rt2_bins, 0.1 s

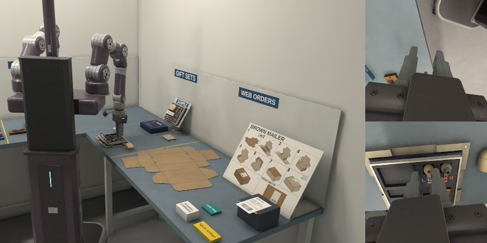R 247 -271 56, 0 0 -100, -81 -58 0, 21. L 291 129 147, 0 0 -100, -99 -10 0, 30. Base. Camera -1693 -569 742, 95 -4 -29, -3 -100 4

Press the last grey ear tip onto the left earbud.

0 138 139 133 128 128 124 198 128 128 128 128 128 128 173 128 128 128
